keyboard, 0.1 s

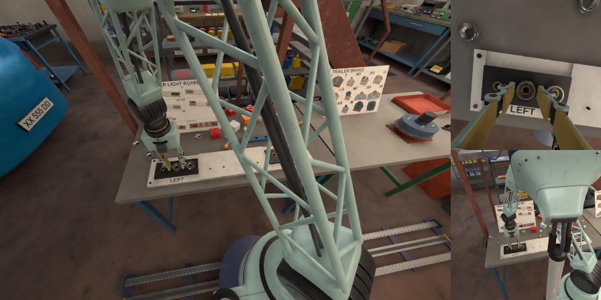R -247 618 416, 0 100 1, 99 0 15, 54. Base. Camera 675, 0 77 63, 100 0 0

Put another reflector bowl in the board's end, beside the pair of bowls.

> a1 r8
